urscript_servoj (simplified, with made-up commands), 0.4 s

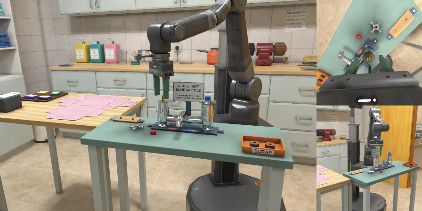R joints 54 30 73 0 77 15, 306 -453 956, 0 0 -100, -93 -36 0, 60. Torso joints 328. Camera 1239 -562 1175, -96 10 -27, 11 99 -3
servoj([0.9452, 0.5173, 1.2719, -0.0012, 1.3493, 0.2612])
rq_move(116)
set_torso([0.328])

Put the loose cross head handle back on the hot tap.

servoj([1.0116, 0.6591, 1.1354, 0.0020, 1.3475, 0.1941])
rq_move(124)
